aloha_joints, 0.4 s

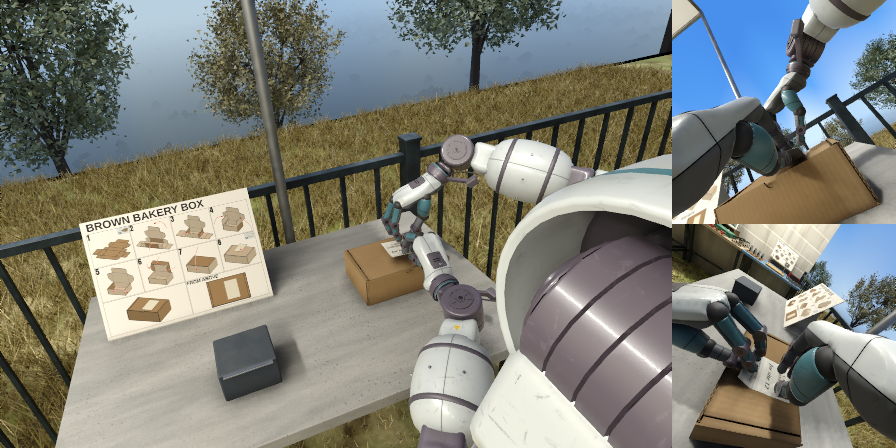R joints 74 32 -51 82 88 -64 -45, 793 -53 119, 4 18 -98, 24 95 18, 14, tips 22 41 153, 30 75 154, 6 76 154. L joints 31 13 -41 107 -66 -40 75, 724 -36 105, 86 -6 -50, -50 4 -86, 0, tips 21 -49 153, 29 -64 155, 6 -67 154. Torso joints 490. Base. Camera -52 454 722, 82 -30 -49, -40 -91 -10
[0.537, 0.233, -0.708, 1.873, -1.154, -0.698, 1.306, 0.00, 0.021, -0.049, 0.153, 0.029, -0.064, 0.155, 0.006, -0.067, 0.154, 1.293, 0.555, -0.883, 1.429, 1.533, -1.123, -0.782, 0.12, 0.022, 0.041, 0.153, 0.030, 0.075, 0.154, 0.006, 0.076, 0.154, 0.490, 0.000, 0.000, 0.000]

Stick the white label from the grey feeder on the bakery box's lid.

[0.537, 0.233, -0.708, 1.872, -1.152, -0.698, 1.305, 0.00, 0.024, -0.060, 0.149, 0.029, -0.052, 0.150, 0.006, -0.064, 0.153, 1.272, 0.542, -0.886, 1.406, 1.525, -1.104, -0.808, 0.12, 0.022, 0.041, 0.153, 0.030, 0.075, 0.154, 0.006, 0.076, 0.154, 0.490, 0.000, 0.000, 0.000]
